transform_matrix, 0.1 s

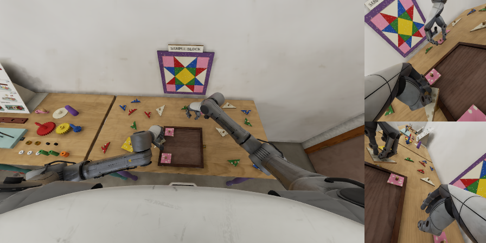R 603 -52 874, 0 1 -100, 46 89 0, 27, tips 15 29 134, 26 72 135, 7 72 135, -11 43 71. L 433 150 876, 0 0 -100, -98 19 0, 4, tips 16 -38 134, 26 -57 136, 7 -59 135, -11 -45 62. Base. Head 2 57. Camera 125 3 1558, 54 2 -84, 4 -100 0
right matrix: -0.887 0.461 0.000 0.603 0.461 0.887 0.006 -0.052 0.003 0.005 -1.000 0.874; gripper: 0.027; thumb: 0.015 0.029 0.134; index: 0.026 0.072 0.135; middle: 0.007 0.072 0.135; ring: -0.011 0.043 0.071
left matrix: -0.187 -0.982 0.001 0.433 -0.982 0.187 0.000 0.150 -0.001 -0.001 -1.000 0.876; gripper: 0.004; thumb: 0.016 -0.038 0.134; index: 0.026 -0.057 0.136; middle: 0.007 -0.059 0.135; ring: -0.011 -0.045 0.062
base: 0.000 0.000 0.000
head: 0.036 0.996

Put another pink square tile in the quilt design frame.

right matrix: -0.853 0.522 0.008 0.644 0.522 0.853 -0.003 -0.078 -0.008 0.001 -1.000 0.873; index: 0.026 0.073 0.135
left matrix: -0.118 -0.993 0.000 0.426 -0.993 0.118 0.000 0.119 0.000 0.000 -1.000 0.870; gripper: 0.000; thumb: 0.017 -0.044 0.133; index: 0.025 -0.054 0.135; middle: 0.007 -0.055 0.134; ring: -0.011 -0.044 0.063
head: 0.034 0.995
